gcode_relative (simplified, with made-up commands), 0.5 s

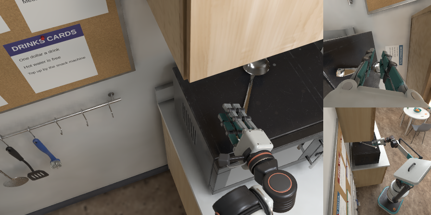R 606 -122 1294, 70 66 -28, 45 -10 89, 24. Camera 155 -190 2113, 42 26 -87, 43 -90 -6

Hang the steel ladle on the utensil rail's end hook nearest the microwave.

G91 G1 X7.9 Y-71.1 Z-9.0 A-10.3 B-6.3 C18.0 S23.9
